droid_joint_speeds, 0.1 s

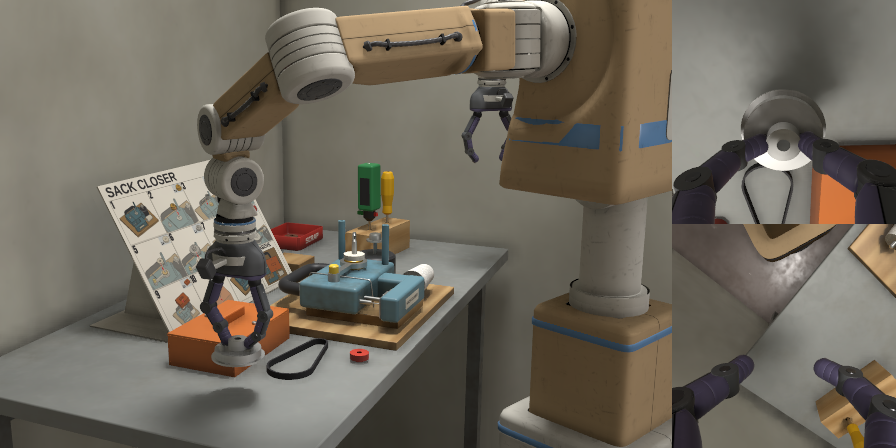R joints 116 20 -122 91 -67 24 98, 430 -216 248, 0 0 -100, 48 88 0, 47, tips 0 -32 146, 0 32 147. L joints 88 81 -117 91 -60 -1 -55, 270 563 77, 1 0 -100, 90 43 1, 21, tips 0 19 146, 0 -19 146. Torso joints 601. Base. Camera -680 1214 512, 73 -65 -23, -66 -75 0

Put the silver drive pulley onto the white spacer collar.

[0.00, 0.00, 0.00, -0.01, 0.00, 0.00, 0.00, 0.62, 0.000, 0.000, 0.000, 0.000, 0.000, 0.000, 0.49, 0.09, 0.44, 0.42, -0.97, -0.01, 0.48, 0.95, 0.000, 0.000, 0.000, 0.000, 0.000, 0.000, 0.000, 0.000, 0.000, 0.00]
